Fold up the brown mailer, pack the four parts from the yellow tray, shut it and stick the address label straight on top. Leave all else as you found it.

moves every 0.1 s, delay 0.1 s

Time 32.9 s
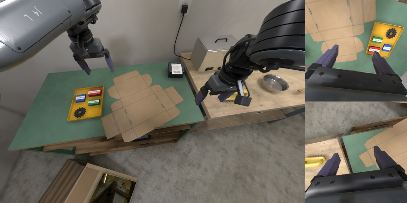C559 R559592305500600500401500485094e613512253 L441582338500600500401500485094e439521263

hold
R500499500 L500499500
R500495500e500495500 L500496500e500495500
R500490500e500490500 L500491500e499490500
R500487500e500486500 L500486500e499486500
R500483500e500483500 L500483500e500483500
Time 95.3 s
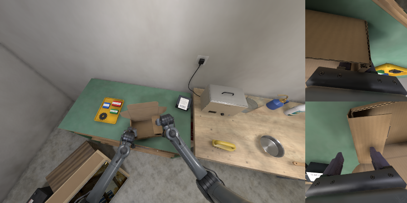C559 R517696318496595530401500486081e567653226 L456716309490587548401495487028e428652201

R496522497509500501500e505502488
R502520498509500501473e507502487
R504518498509500498500e513500495
R504517498509499496460e516498504
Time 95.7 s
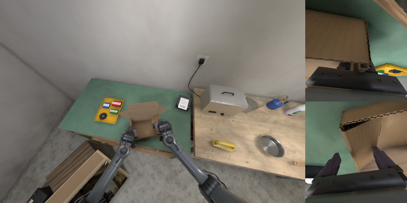C559 R515705318494590543401500486088e570653221 L456716309490587548401495487028e428652201

R503515499505499497468
R503512499502500498467
R503508499
R504506499
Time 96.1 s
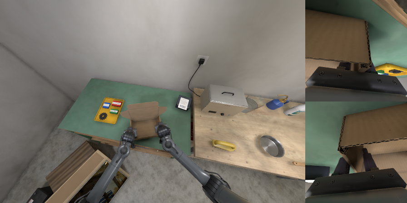C559 R515711318497586550401505486030e574653222 L456716309490587548401495487028e428652201

R503504499499500500500
hold
hold
R501500499500500500486
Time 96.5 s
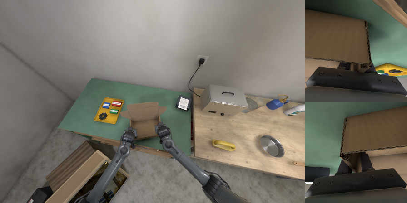C559 R516712318497587550401505485026e574653222 L456716309490587548401495487028e428652201

hold
hold
hold
hold
hold
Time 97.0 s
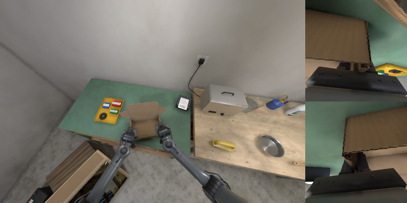C559 R516712318497587550401505486014e574653221 L456716309490587548401495487028e428652201

R500501499
R501504499
R502508499
R502512498
R503516498500500498497 L501505498
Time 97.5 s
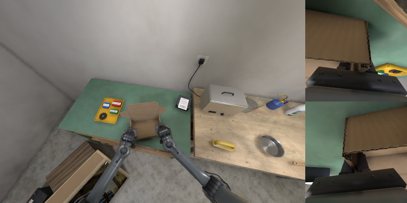C559 R516713318496586550401504485015e573653221 L456716309490587548401495487028e428652201

R503519497 L499500499
R503520497499500498500 L497495500502499501500
R503521497 L497495500
R503522497
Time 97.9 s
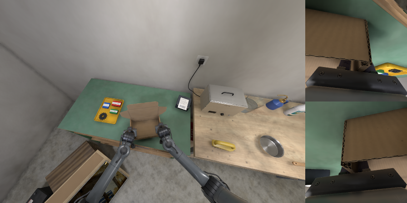C559 R516715318496587549401503486015e572653220 L456715309489587548401495486028e427652201

R503522498
R503522498502499498510
R499500499500500500500 L499500498
hold
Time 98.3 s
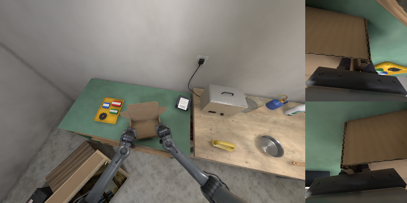C559 R516716318496587548401503486014e571653220 L456714309488586549401495486028e426652200

hold
hold
R501501500502500500490
L500501500
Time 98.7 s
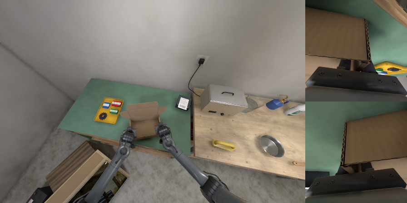C559 R516715318496588547401503486025e571653221 L456714309488586549401495486028e426652200

hold
hold
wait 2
L501505500
L501509501499500500500
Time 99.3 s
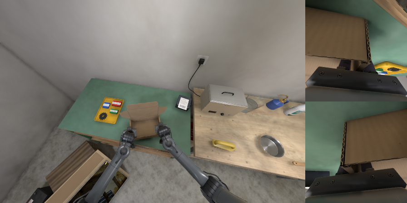C559 R516715318496588548401503486025e571653221 L456714309488586549401495486028e426652200

L501511500
L499514499
L499516499
L498518499
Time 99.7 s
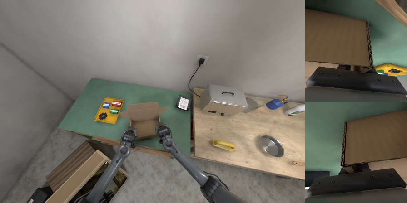C559 R516715318496588548401502487015e571653220 L456716309489587548401495486028e428652201

L498519500
L498519500
L498520500
L498521500
